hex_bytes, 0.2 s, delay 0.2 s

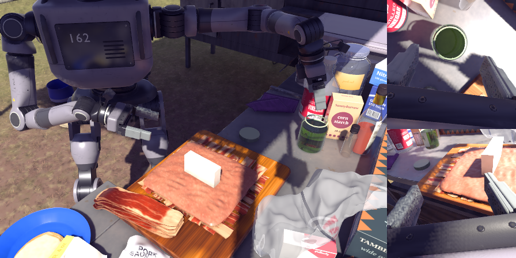R -130 560 775, 97 21 -13, -14 0 -99, 94. L 374 481 816, 31 95 -3, -11 0 -99, 94. Camera 678, 0 59 80, 100 0 0

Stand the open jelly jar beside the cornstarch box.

8008008008008008000008057FB7CA800800800002
